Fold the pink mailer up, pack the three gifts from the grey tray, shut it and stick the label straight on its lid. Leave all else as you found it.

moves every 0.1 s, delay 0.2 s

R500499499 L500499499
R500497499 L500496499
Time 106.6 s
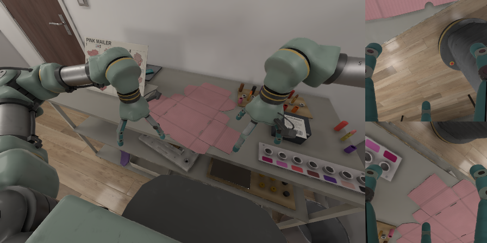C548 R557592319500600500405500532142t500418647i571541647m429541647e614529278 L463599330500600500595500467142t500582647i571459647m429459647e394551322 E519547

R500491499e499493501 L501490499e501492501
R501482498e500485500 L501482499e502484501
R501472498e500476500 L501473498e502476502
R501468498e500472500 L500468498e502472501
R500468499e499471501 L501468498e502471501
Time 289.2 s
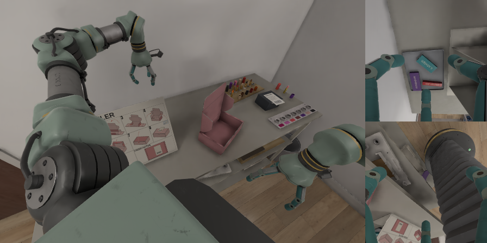C548 R576624290476597497442483420135t500425646i566538647m434537647e622536236 L454596410499600505579504438077t500547647i540476646m460477646e418539345 E542547

hold
hold
L488516498500502501500t500504500i504498500m496497500
L476533498501505501500
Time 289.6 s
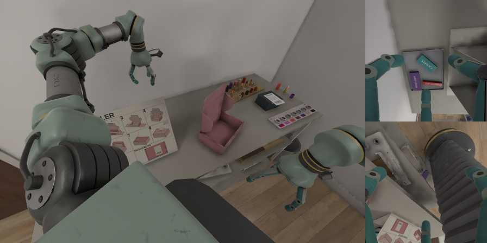C548 R576624290476597497443484420135t500425646i566538647m434537647e623536237 L454595409500600505579504438077t500547647i540476646m460477646e417539346 E542547

L465547495501507502500
L463548494501507502500
L463547493501507502500t500501500
L463546494501507502500
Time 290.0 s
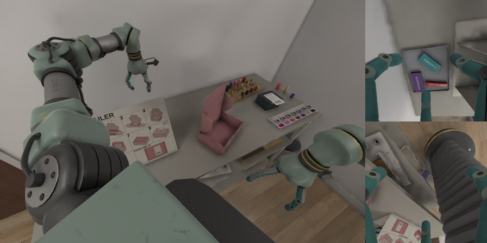C548 R576624290476597497443483420135t500425646i566538647m434537647e622536236 L446606409498600506575505434085t500551647i544475646m456474646e413544343 E542547

L462545494501508502500
L460543494501508502500
L456541492501507502500
L453537491502507501500
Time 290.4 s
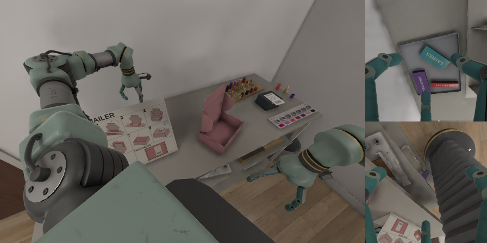C548 R576624290476597497443483420135t500425646i566538647m434537647e623536236 L433623408496600507569508428086t500551647i544475646m456474646e407550340 E542547

L449533490502507501500
L448529490502508501500
L447527490501508502500
L448526490501508502500
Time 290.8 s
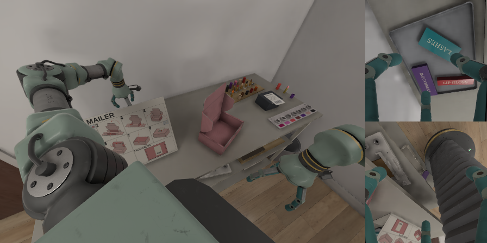C548 R576624290476597497443483420135t500425646i566538647m434537647e623536236 L417636405496600509562510422086t500551647i544475646m456474646e402555335 E542547

L455521491501506502500
L465516493501505501500
L479508495
hold
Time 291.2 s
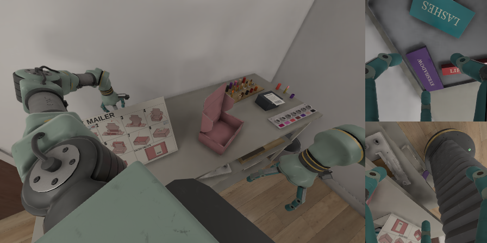C548 R576624290476597497443483420135t500425646i566538647m434537647e623536236 L400645403494599510555512417086t500551647i544475646m456474646e399557332 E542547

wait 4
L501498498
L502498498
hold
hold
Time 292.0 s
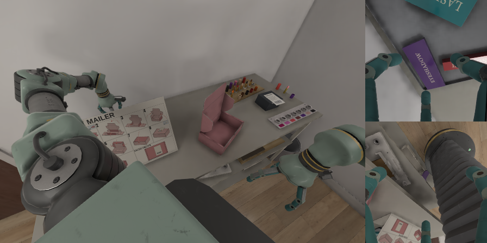C548 R576624290476597497443483420135t500425646i566538647m434537647e623536236 L396647402494599511554512416086t500551647i544475646m456474646e399557332 E542547

hold
L497501497500488499500t500501500i501499500m499500500
L493506496500477498500
L490509495500467497500
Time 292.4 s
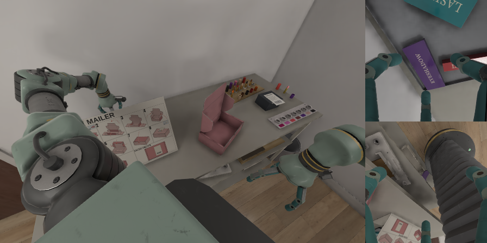C548 R576624290476597497443483420135t500425646i566538647m434537647e623536236 L397647402494599511554512416086t500551647i544475646m456474646e399557332 E542547

L490510495500465496500
L490510495500464496500
L490510494500464496500
L490509494500465496500e511508508
